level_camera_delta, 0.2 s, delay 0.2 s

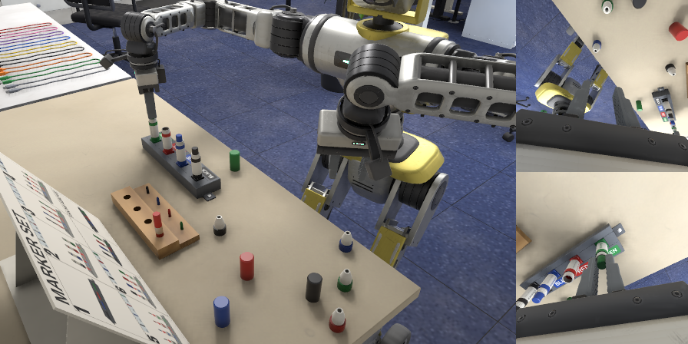R -264 488 962, 0 100 0, -31 0 95, 13. L 148 391 565, 4 92 38, -99 0 11, 35. Base. Camera 601, 0 57 82, 100 -1 0

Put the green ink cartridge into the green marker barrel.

R500504500500500500494 L500500500 B500500500
